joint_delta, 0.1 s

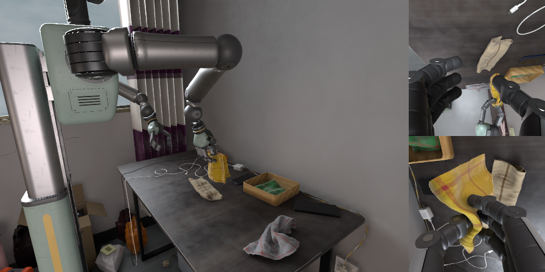R joints 93 13 -117 108 -61 -26 -8, 504 -16 916, 36 7 -93, -92 -15 -37, 0, tips 0 -12 146, 23 -2 145, 0 6 149, -23 -1 145. L joints 88 91 -121 119 -35 14 -62, 379 304 923, 17 -60 -78, 98 10 14, 40, tips 0 30 145, 23 -28 146, 0 -28 146, -23 -27 147. Torso joints 816. Base. Camera 53 -872 1255, 43 87 -23, 89 -45 -4

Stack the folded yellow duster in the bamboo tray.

R510531491489527506448499t500510496i500499499m500489496r500499500 L502502502501497501501501t500500500i500500500m500500500r500500500 T499 B500500500
